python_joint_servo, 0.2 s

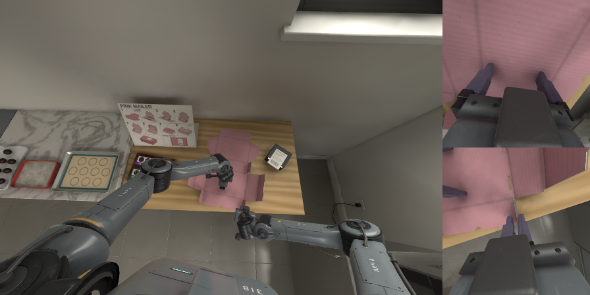R joints 37 32 -116 103 -6 -66 117, 232 -108 63, 34 0 -94, 0 -100 0, 13. L joints 43 6 -95 54 -51 -31 40, 371 28 15, 0 0 -100, -100 0 0, 94. Torso joints 728. Base. Head 12 69. Camera 215 12 975, 36 8 -93, 21 -98 0
right.servo_j([0.648, 0.565, -2.021, 1.789, -0.100, -1.159, 2.033])
right.gripper.move(0.013)
left.servo_j([0.745, 0.097, -1.663, 0.946, -0.897, -0.542, 0.698])
left.gripper.move(0.094)
torso.move(0.728)
base.move(0.000, 0.000, 0.000)
head.move(0.208, 1.199)

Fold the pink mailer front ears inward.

right.servo_j([0.650, 0.570, -2.021, 1.798, -0.101, -1.163, 2.033])
right.gripper.move(0.009)
left.servo_j([0.736, 0.083, -1.673, 0.908, -0.871, -0.531, 0.677])
torso.move(0.726)
head.move(0.211, 1.199)
